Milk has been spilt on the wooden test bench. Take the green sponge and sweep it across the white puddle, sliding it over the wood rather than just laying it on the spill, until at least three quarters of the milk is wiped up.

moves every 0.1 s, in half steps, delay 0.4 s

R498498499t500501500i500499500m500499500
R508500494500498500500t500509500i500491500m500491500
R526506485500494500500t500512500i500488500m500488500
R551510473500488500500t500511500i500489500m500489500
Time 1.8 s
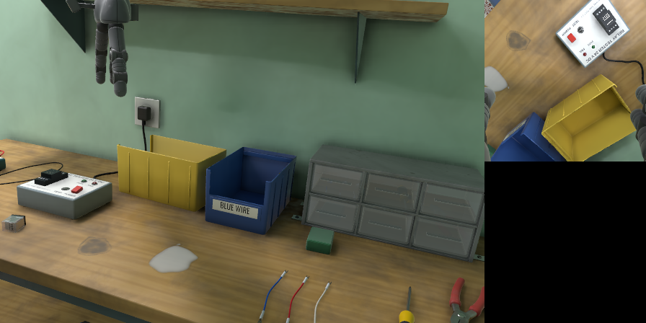C516 R434527471500600500458500591153t500408677i515590678m485590678e472426365

R573514463500484500500t500509499i500490499m500490499
R584518456500482500500t500507500i500489500m500489500e545502447
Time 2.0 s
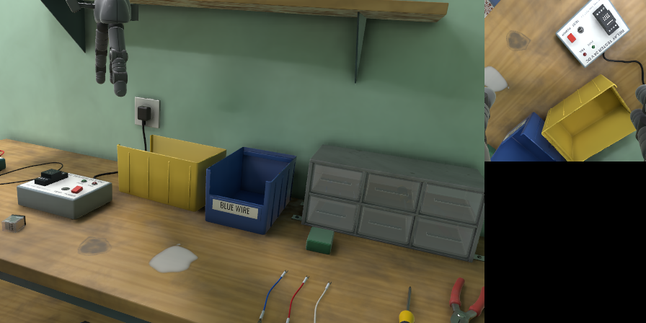C516 R435527471500600500458500591153t500409677i515589678m485589678e472426365

R590520452500480500500t500506500i500489500m500489500e543502445
R590520452501480498500t500506500i500489500m500489500e542504444
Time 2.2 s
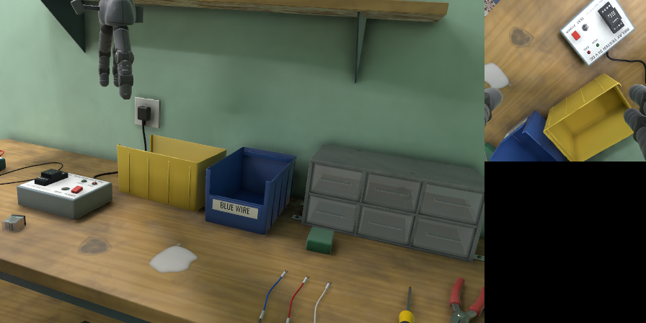C516 R439528469500600500455500589140t500418677i515580679m485580679e473426364

R591520454501480498500t500507500i500490500m500490500e538506447
R591520454500478500500t500507500i500496500m500496500e535506451
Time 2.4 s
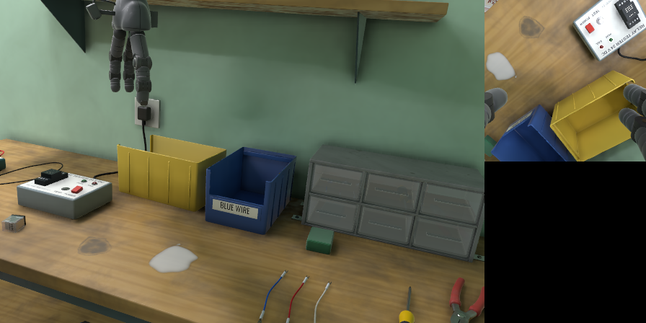C516 R448530465500600500449500586129t500423677i515574678m485574678e478426359

R591520454500478500500t500508500i500496500m500496500
R591520454499480497500t500503500i500500499m500500499
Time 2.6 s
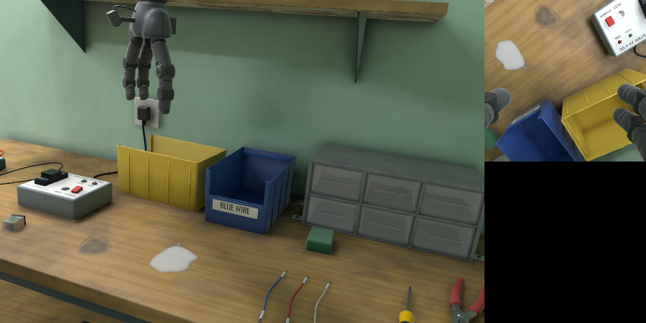C516 R458532460500600500443500582118t500427677i515567678m485567678e483426353

R591520454499480497500t500504500i500493500m500493500
R590520456501480498500t500501500i500499500m500499500e525506458
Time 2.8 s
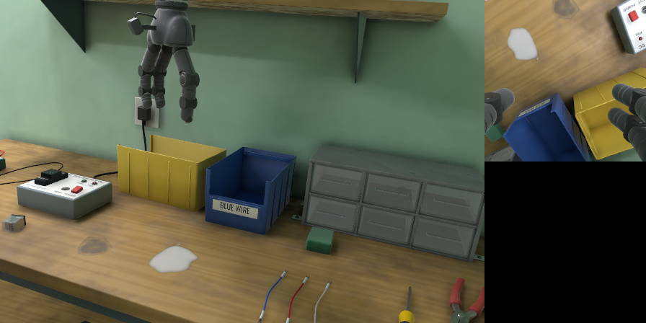C516 R469535455500600500437500577108t500431677i515561678m485561678e488427347

R590522456501480498500t500502499i500499500m500499500e521506461
R591526460501480498500t500510500i500494500m500494500e521510469
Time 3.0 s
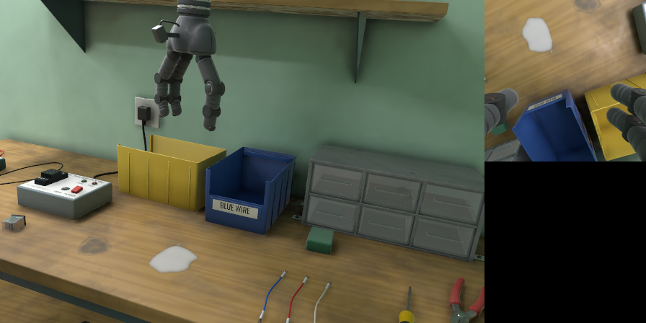C516 R479537450499600500430499572103t500436677i515560678m485560678e492428341

R592530463499480497500t500503500i500501500m500501500
R590534469498480499500
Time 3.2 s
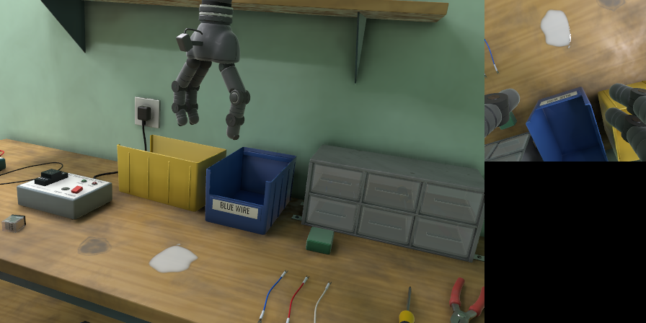C516 R490540445499600500425500566099t500437677i515558678m485558678e495429336

R590540475500480500500t500497500
R590548481501480498500
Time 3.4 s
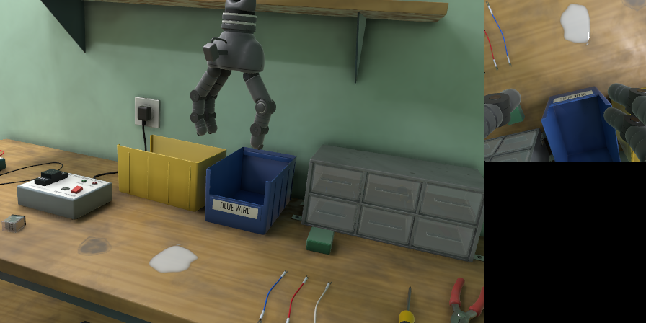C516 R500543440500600500420499560098t500438677i515558678m485558678e498429331

R588554489501480498500e523530512
R580560499501480498500
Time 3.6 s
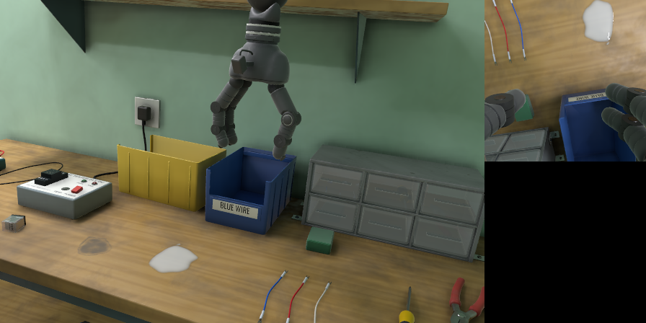C516 R511546436500600500415500553091t500442677i515556678m485556678e500430328

R574566512501480496500
R566570522501484496500
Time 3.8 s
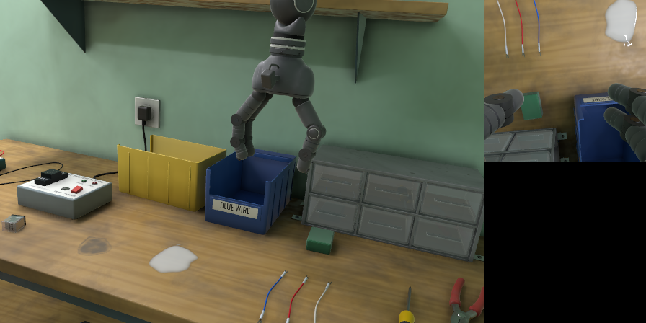C516 R521551434499600500411499546095t500441677i515558678m485558678e504433326

R556572529
R540560532501498498500e518546548
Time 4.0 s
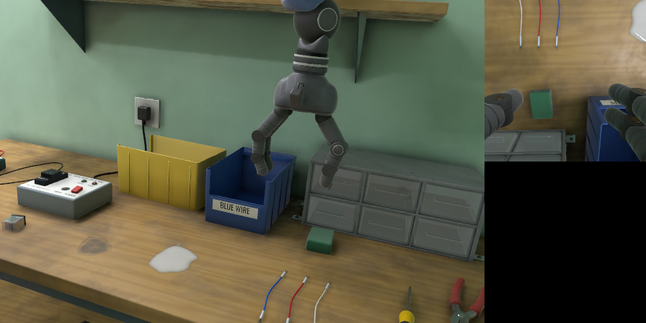C516 R531558433498600500408499539096t500440677i515558678m485558678e506437327

R523544526e517542537
R509520518e517534518
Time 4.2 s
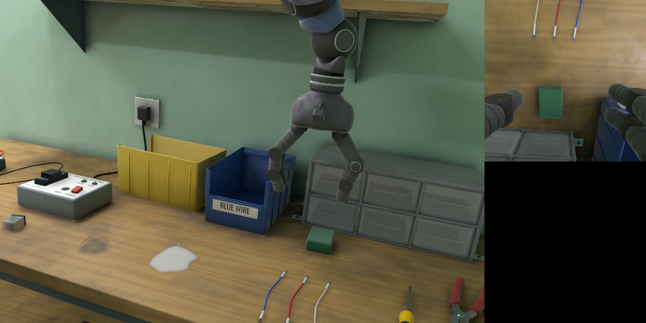C516 R539565435499600500405499532096t500440677i515558678m485558678e509441330

R500508506e512520508
Re505508504
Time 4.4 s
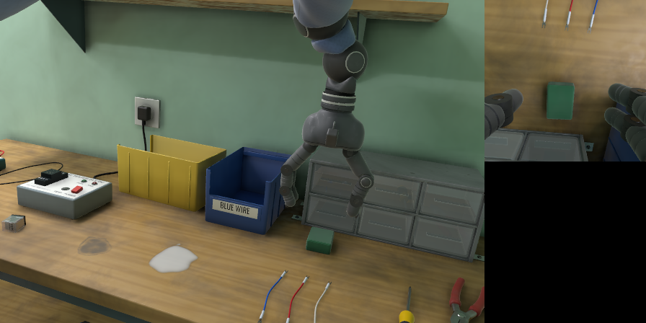C516 R545574438499600500405499530096t500440677i515558678m485558678e512447335

hold
hold
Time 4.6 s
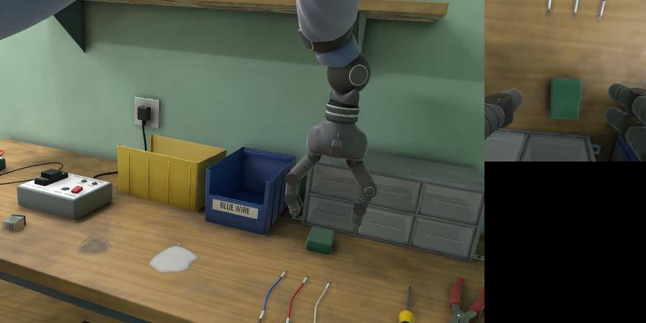C516 R548578441499600500405499530096t500440677i515558678m485558678e513451339

hold
R497496501
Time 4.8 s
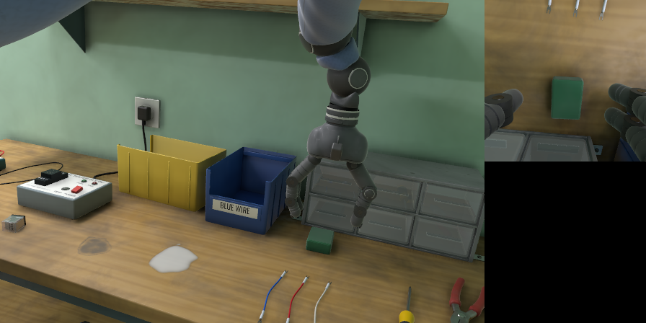C516 R548578441499600500405499530096t500440677i515558678m485558678e514452340

R495494503
hold
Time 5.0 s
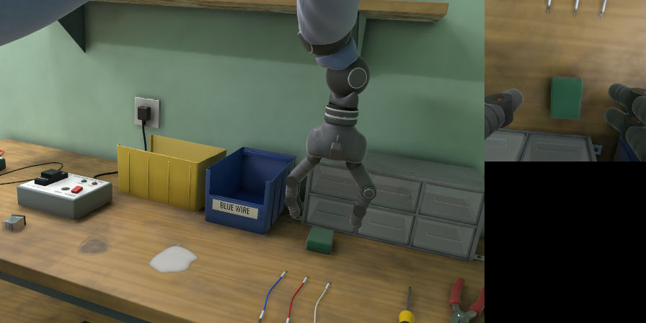C516 R548578441500600500405500530096t500440677i515558678m485558678e514452339

hold
R499502502t500501500i500499500m500499500
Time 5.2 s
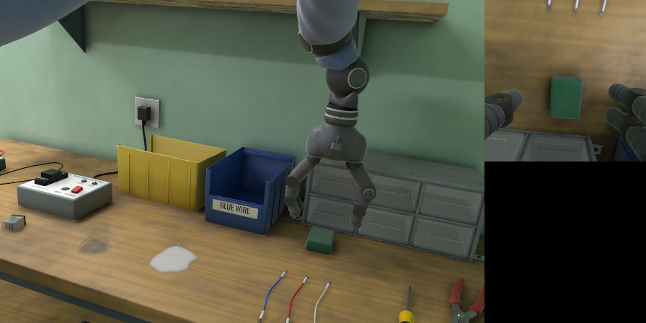C516 R548578441500600500405500530096t500440677i515558678m485558678e514452340

R499516508t500510500i500491500m500491500
R499534516498500499500t500512500i500488500m500488500
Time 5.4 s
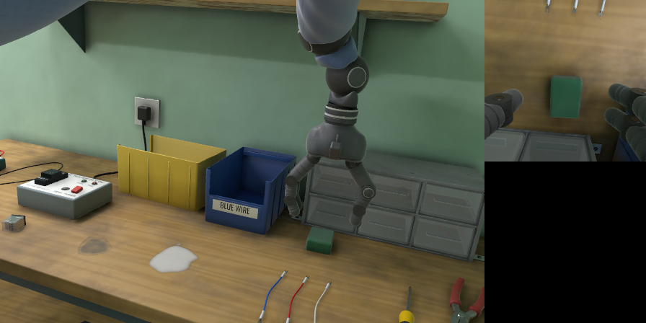C516 R547578441500600500405500530096t500440677i515558678m485558678e514452339

R499552521i500488500m500488500
R501560521t500510500i500488500m500488500
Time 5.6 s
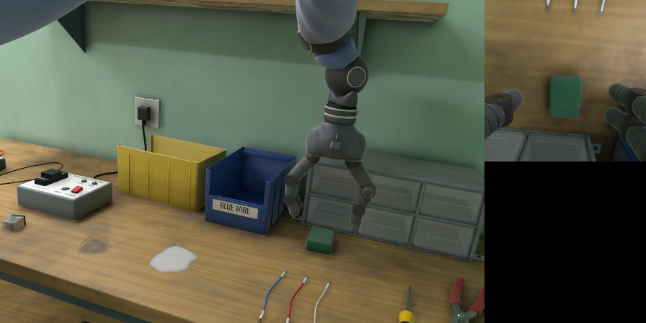C516 R547578441500600500405500530096t500440677i515558678m485558678e514452340

R502550513501498498500t500511500i500488500m500488500
R500532506t500511500i500488500m500488500
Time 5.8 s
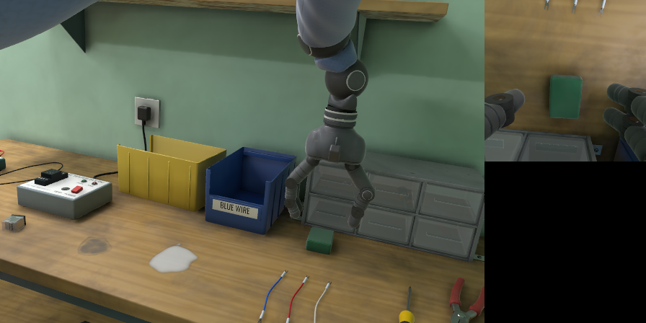C516 R548580442500600500405500530087t500445677i515554678m485554678e515453340

R497514503t500512500i500488500m500488500
Ri500493500m500493500
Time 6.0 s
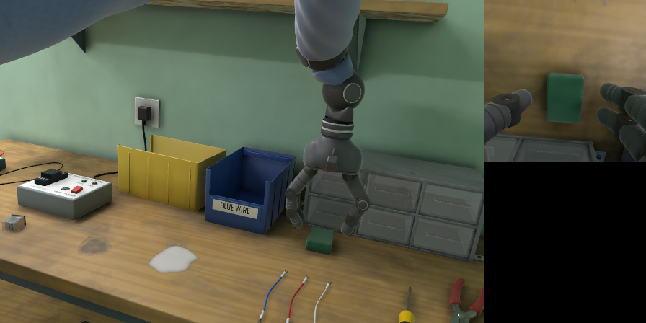C516 R548587445500600499405500530074t500451677i515547678m485547678e515457344

Rt500504499i500497499m500497499
R497494501t500505498i500496499m500496499
